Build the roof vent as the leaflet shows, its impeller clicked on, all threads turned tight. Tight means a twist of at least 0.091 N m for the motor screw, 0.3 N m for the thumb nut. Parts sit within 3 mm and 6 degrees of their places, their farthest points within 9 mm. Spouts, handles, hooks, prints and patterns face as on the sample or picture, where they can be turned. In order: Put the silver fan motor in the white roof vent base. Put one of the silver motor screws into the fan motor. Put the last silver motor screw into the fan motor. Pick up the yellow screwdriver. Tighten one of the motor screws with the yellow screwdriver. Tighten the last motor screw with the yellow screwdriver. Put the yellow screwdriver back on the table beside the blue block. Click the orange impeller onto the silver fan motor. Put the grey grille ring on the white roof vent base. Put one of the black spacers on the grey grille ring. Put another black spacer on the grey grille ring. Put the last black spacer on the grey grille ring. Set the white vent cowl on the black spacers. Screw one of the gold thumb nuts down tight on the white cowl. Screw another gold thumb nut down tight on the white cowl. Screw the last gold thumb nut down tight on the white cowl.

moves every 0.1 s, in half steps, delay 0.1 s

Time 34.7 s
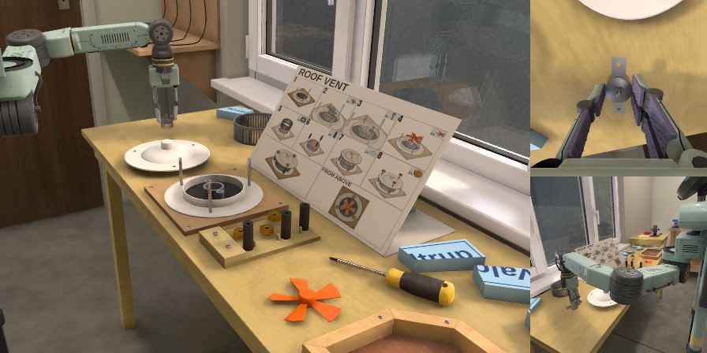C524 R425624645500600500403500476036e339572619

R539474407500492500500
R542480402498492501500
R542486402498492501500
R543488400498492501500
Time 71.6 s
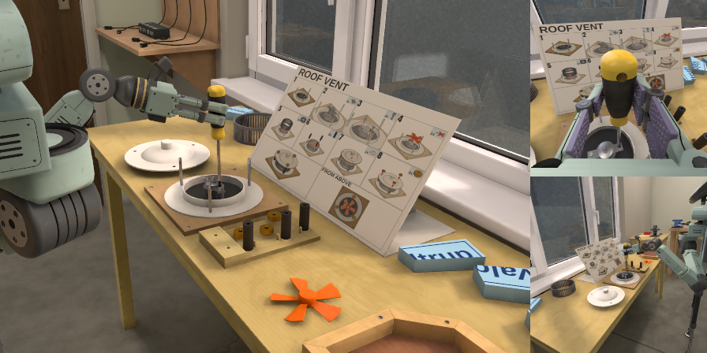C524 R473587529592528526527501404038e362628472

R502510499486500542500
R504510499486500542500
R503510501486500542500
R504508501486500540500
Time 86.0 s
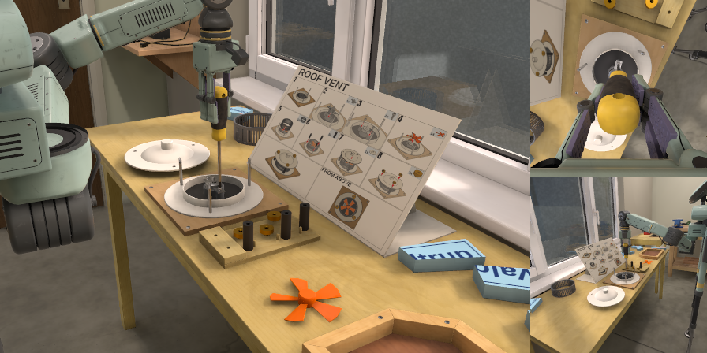C524 R475587529500600500432500427035e396557498

R503506501500612500500e497498499
R503506501500612500500e501504502
R503506501500612500500e500500500
R503506501499610498500
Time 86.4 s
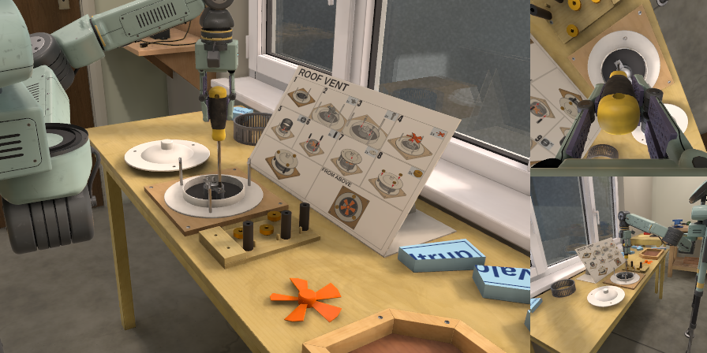C524 R475587530500600500400500501035e396557498

R502506499499612498500e501522510
R502506499500612500500e499506503
R502506499499604498500e497500499
R500506500499564498500
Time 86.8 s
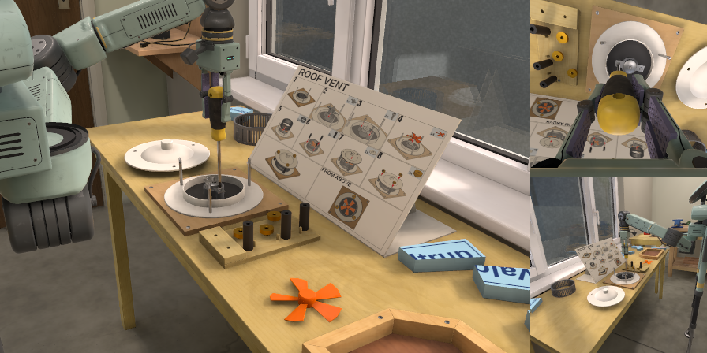C524 R475587530499600500433499574035e397558499

hold
hold
hold
R503494501
R503484501500494500500
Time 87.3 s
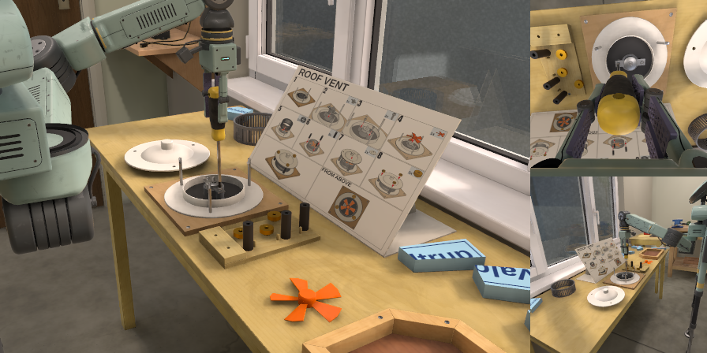C524 R475587529500600500455500590035e397559499

R500484500500456500500
R498492501500414500500
R499500503500396500500
R498500501500394500500
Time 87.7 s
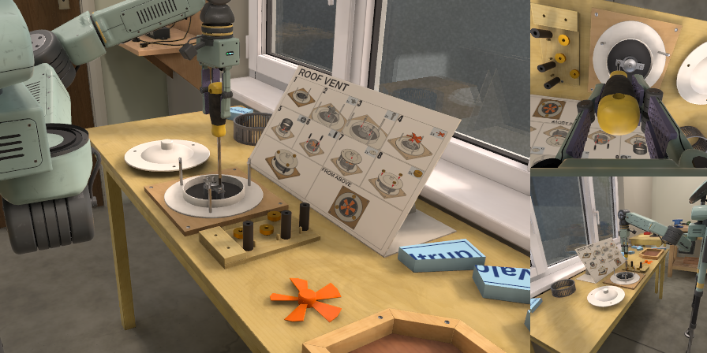C524 R475585530500600500429500570035e397555498

R498500501500390500500e494492494
R498500501499390498500e496506501
R498502501500390500500e499506503
R497500499500390500500e498500501
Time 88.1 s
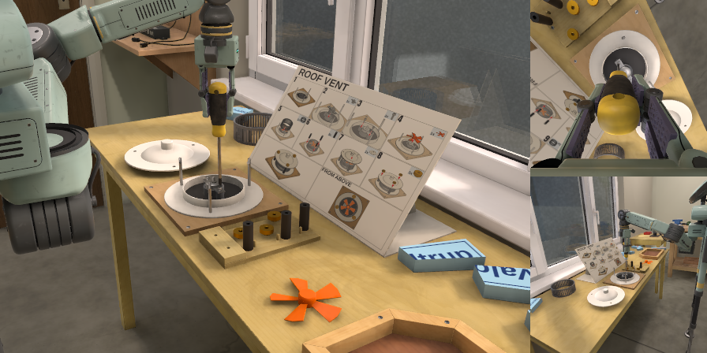C524 R475585530500600500400500497035e396553496

R499498498500392500500e498502501
R500500500500392500500e500502500
R500502500500390500500e500502500
R499500498500392500500e497498499
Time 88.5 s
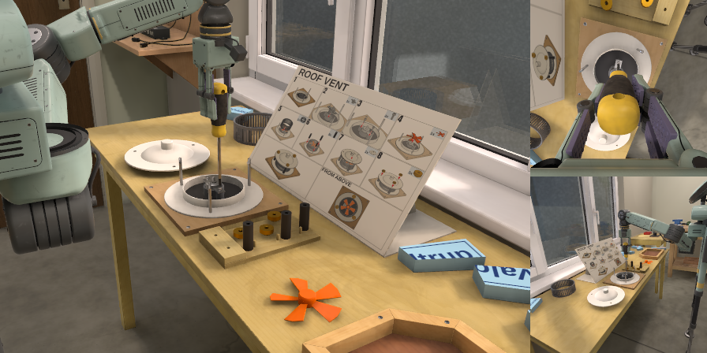C524 R475585530500600500435500424035e396553496

R499500498500392500500e497498499
R499500498500390500500e501502502
R499500498500392500500e501504502
R501500497500390500500e499498498
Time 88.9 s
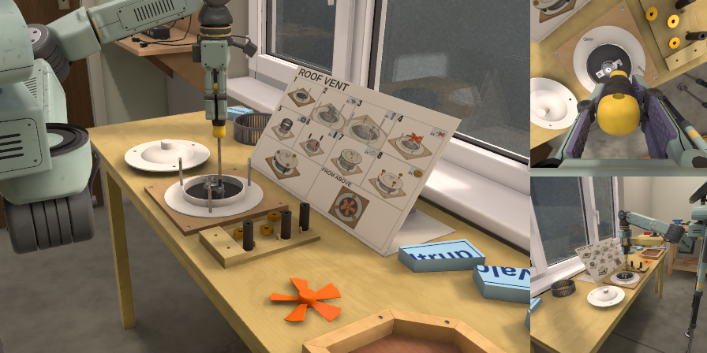C524 R474585529500600500500500400035e395553496

R501500497500390500500e499496498
R502500499500390500500e500498500
R500500500500390500500e501502502
R502502499500390500500e503502501
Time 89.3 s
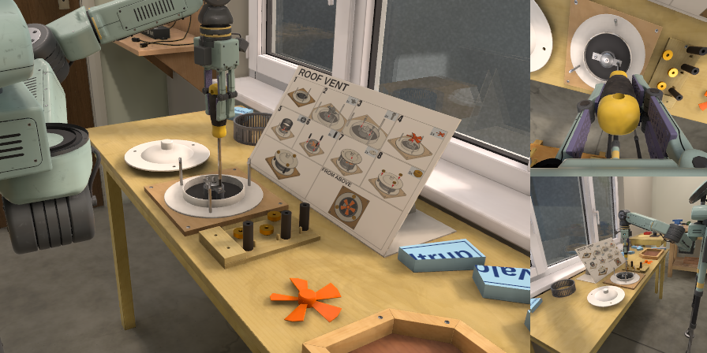C524 R475585529500600500573500432035e395553496

R502500499500390500500e502500499
R502500499500394500500e502498499
R500500500500390500500e501502502
R500502500500398500500e501504504
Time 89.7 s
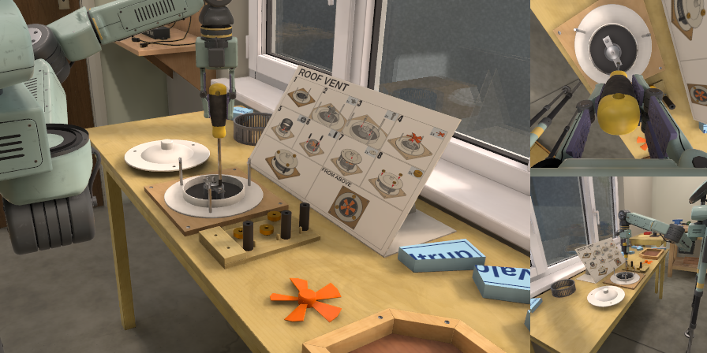C524 R475586529500600500599500517035e396553496

R502508499500438500500
R500514500500486500500
R498510501500542500500e497510503
R498506501498586501500
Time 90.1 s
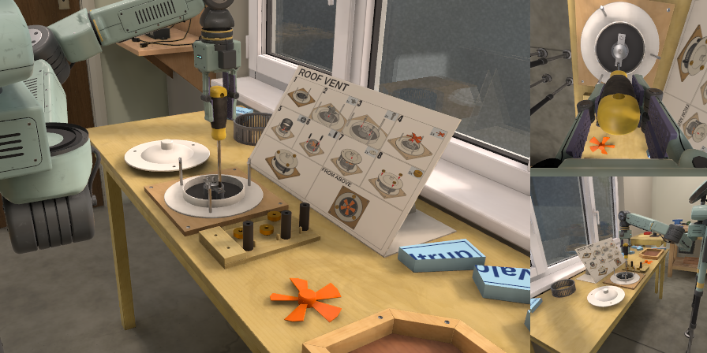C524 R475587529500600500580500560035e396554496

R498506501498606501500
R498506501500610500500e499508503
R498506501500610500500
R498506501500610500500e497500499
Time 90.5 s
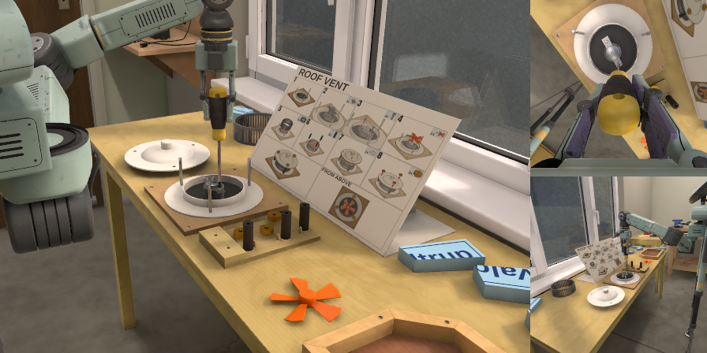C524 R475587529500600500600500503035e396556498

R499506503498612501500e498502501
R499506503498612501500e497500499
R499506503498612501500e498502501
R499506503500610500500e499508503
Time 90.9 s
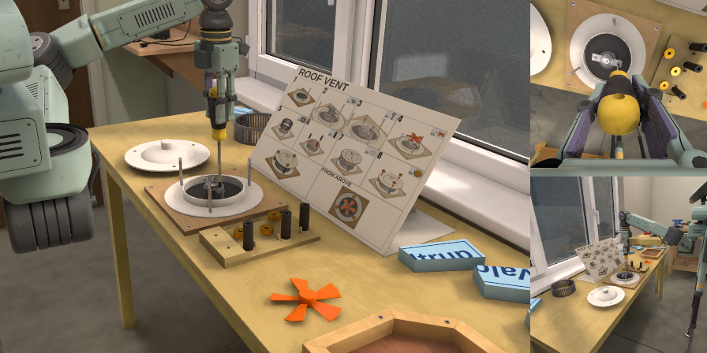C524 R475587529500600500563500422035e396556498

R499506503500612500500e498502501
R499506504498610501500
R501506504498612501500e497500499
R501506502500614500500
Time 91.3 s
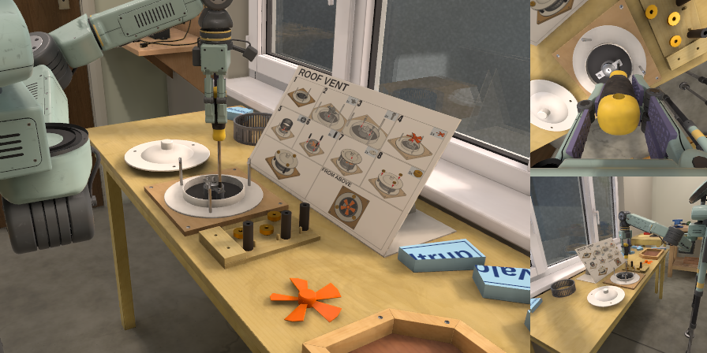C524 R474587529500600500487500401035e396557498

R501506502500612500500e497500499
R501506504500610500500e499498498
R501506502500610500500e501504502
R503506501500610500500e497500499
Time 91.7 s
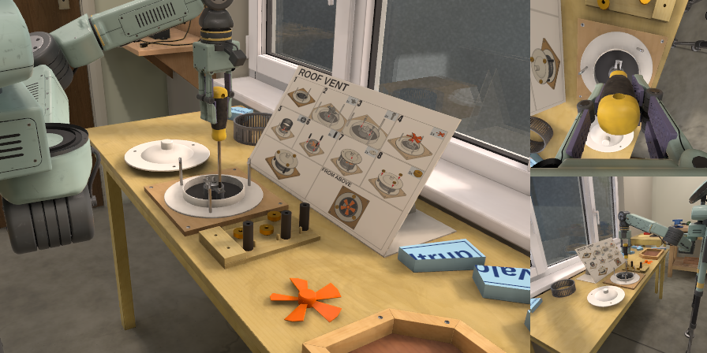C524 R475587530500600500418500442035e396557498

R503506501500612500500
R503506501500612500500e497500499
R503506501500610500500e497500499
R502506499499610498500
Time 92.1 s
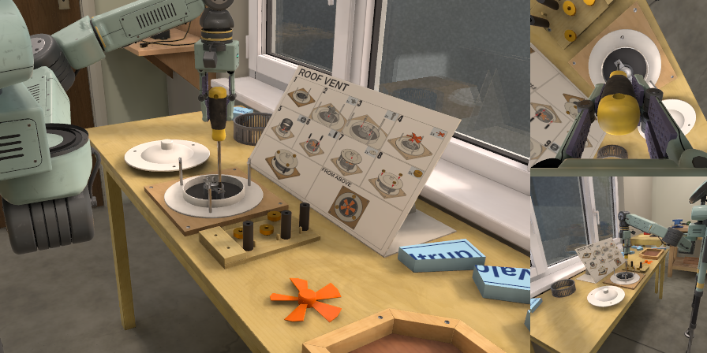C524 R475587530500600500402499521035e396557498

R502506499499610498500
R502506499498604501500e501504502
R500506500500566500500
R500506500499524498500e494494496
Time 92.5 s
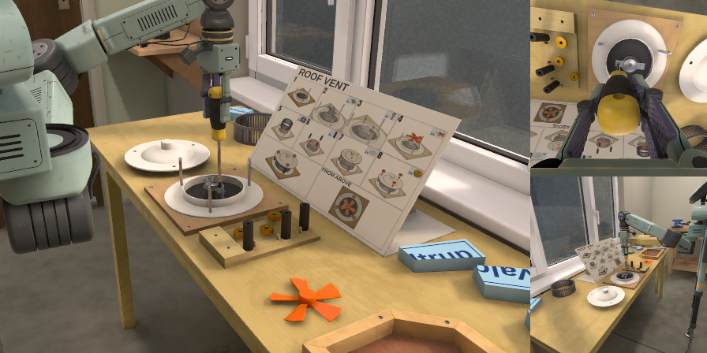C524 R475587530499600500447499584035e397559499

hold
hold
R500494500
R500484500500494500500
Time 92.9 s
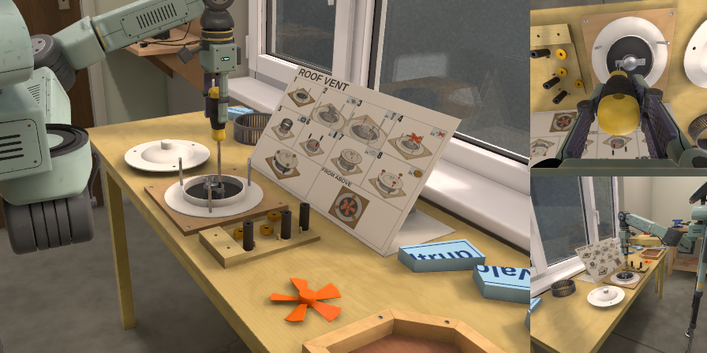C524 R475587530500600500455500589035e397558499

R500484500500456500500
R500492500500414500500
R499500503500394500500
R498500501500390500500e496486493
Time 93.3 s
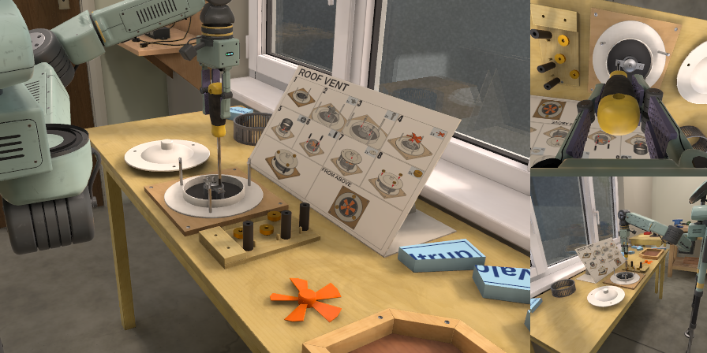C524 R475585530500600500437500577035e397554497

R498500501499394498500e496500499
R498500501499390498500e498502501
R498500501500390500500e498504501
R497500499500392500500e500498500
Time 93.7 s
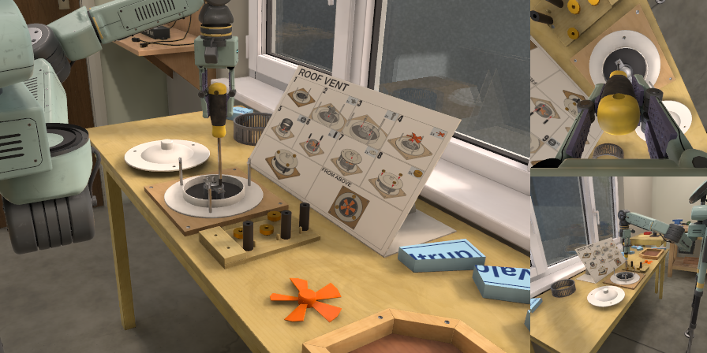C524 R475585530500600500400500496035e396553496

R499500498500394500500e499496498
R500500500500392500500e500500500
R500500500500390500500e501504502
R499500498500392500500e498502501
